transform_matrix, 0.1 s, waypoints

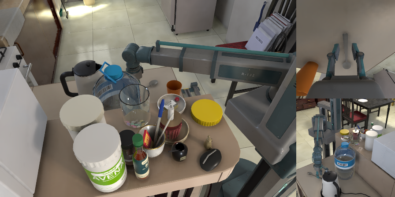R 512 495 37, 1 -2 -100, 97 25 0, 37. Base. Camera -300 751 842, 64 -25 -72, -41 -91 -4
matrix: -0.255 0.967 0.005 0.512 0.967 0.255 -0.019 0.495 -0.019 0.000 -1.000 0.037; gripper: 0.037
base: 0.000 0.000 0.000

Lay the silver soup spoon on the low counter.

matrix: -0.255 0.967 0.009 0.511 0.967 0.255 -0.012 0.495 -0.014 0.005 -1.000 0.065
